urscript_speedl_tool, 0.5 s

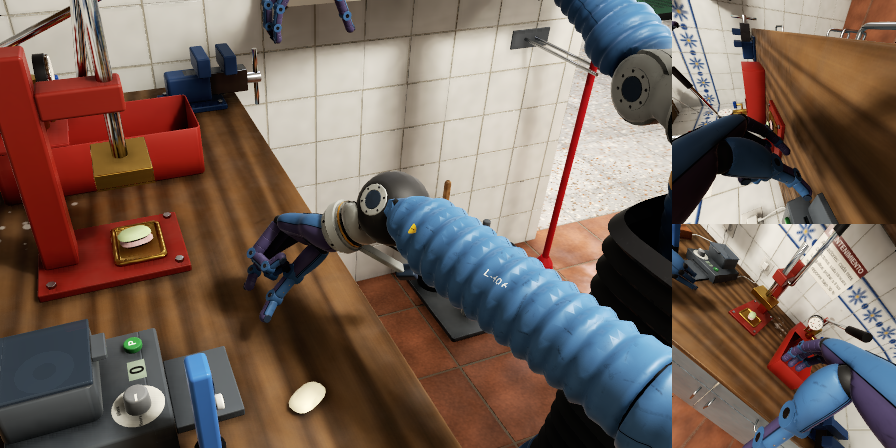R -35 329 1090, 0 100 0, -93 0 -36, 116, tips 15 -27 139, 23 111 142, 6 111 142, -11 111 137. L -94 547 630, -63 72 -30, 43 0 -90, 31, tips 16 -9 144, 15 -74 142, 7 -35 79, -9 -32 70. Camera 602, 1 56 83, 100 -1 0

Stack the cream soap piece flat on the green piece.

speedl(in_tool([0.000, 0.000, 0.000, 0.00, 0.00, 0.00]), a=5) # right
rq_move(0) # right
set_thumb([0.000, 0.000, 0.000]) # right
set_index([0.000, 0.000, 0.000]) # right
set_middle([0.000, 0.000, 0.000]) # right
set_ring([0.000, 0.000, 0.000]) # right
speedl(in_tool([0.041, 0.216, -0.023, -0.12, -0.03, -0.13]), a=5) # left
rq_move(187) # left
set_thumb([0.000, 0.000, 0.000]) # left
set_index([0.000, 0.000, 0.000]) # left
set_middle([0.000, 0.000, 0.000]) # left
set_ring([0.000, 0.000, 0.000]) # left
